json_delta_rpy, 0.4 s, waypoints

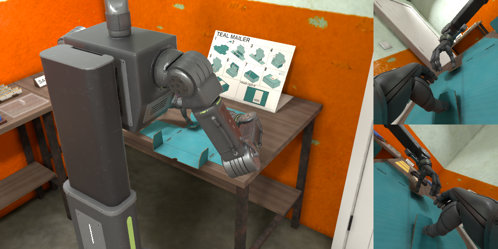R 490 -50 45, 22 49 -84, 34 77 54, 53, tips 13 7 105, 18 72 105, 4 72 105, -10 73 102, -23 75 92. L 490 59 45, 22 -50 -84, -34 77 -54, 53, tips 13 -7 104, 17 -73 105, 4 -73 105, -10 -73 102, -23 -74 92. Base. Camera -688 -763 879, 69 51 -51, 58 -81 -3

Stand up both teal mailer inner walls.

{"right": {"position": {"x": -19.5, "y": -93.0, "z": 31.8}, "rotation": {"roll": -0.3, "pitch": 0.4, "yaw": 1.9}, "grip": 0.67, "thumb": {"thumb_x": -0.1, "thumb_y": -0.9, "thumb_z": 0.4}, "index": {"index_x": -0.1, "index_y": -0.1, "index_z": -0.1}, "middle": {"middle_x": 0.0, "middle_y": 0.1, "middle_z": 0.0}, "ring": {"ring_x": 0.0, "ring_y": 0.2, "ring_z": 0.0}, "little": {"little_x": 0.1, "little_y": 0.9, "little_z": -0.4}}, "left": {"position": {"x": -19.3, "y": 92.1, "z": 31.6}, "rotation": {"roll": 0.4, "pitch": 0.3, "yaw": -1.9}, "grip": 0.67, "thumb": {"thumb_x": -0.4, "thumb_y": 0.4, "thumb_z": -0.4}, "index": {"index_x": 0.0, "index_y": 0.2, "index_z": 0.0}, "middle": {"middle_x": 0.0, "middle_y": 0.2, "middle_z": 0.0}, "ring": {"ring_x": 0.0, "ring_y": 0.2, "ring_z": 0.0}, "little": {"little_x": -0.4, "little_y": -1.5, "little_z": -0.8}}, "base": {"forward": 0.1, "left": 0.1, "turn_left": 0.0}}
